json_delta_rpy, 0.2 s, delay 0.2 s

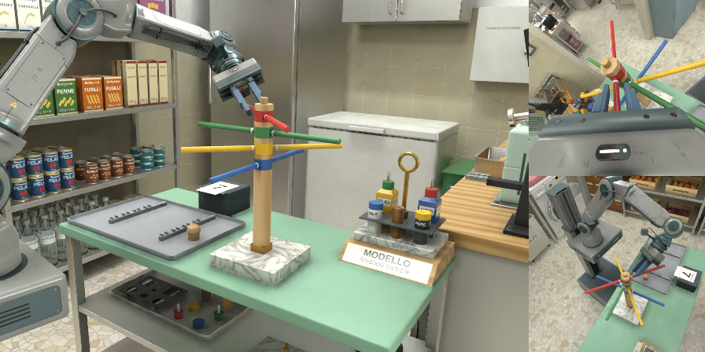R 599 -175 359, -22 -80 -55, -76 49 -42, 26. Base. Camera -143 -929 482, 69 67 -26, 70 -71 2

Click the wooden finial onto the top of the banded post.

{"arm": {"position": {"x": -7.2, "y": 43.5, "z": 2.7}, "rotation": {"roll": 2.3, "pitch": 2.2, "yaw": 6.8}, "grip": 0.45}}
